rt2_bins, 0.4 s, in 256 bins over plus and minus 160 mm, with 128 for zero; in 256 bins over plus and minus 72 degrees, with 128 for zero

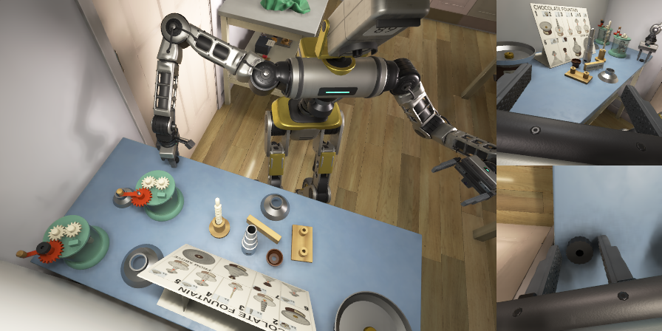R 131 -550 15, 0 0 -100, 100 -10 0, 45. L 393 307 236, 27 -96 -7, -96 -26 -8, 110. Base. Camera 721 -334 926, -52 6 -85, 6 100 4

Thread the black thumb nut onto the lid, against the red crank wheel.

0 128 128 133 128 128 129 216 128 128 128 128 128 128 0 128 128 128
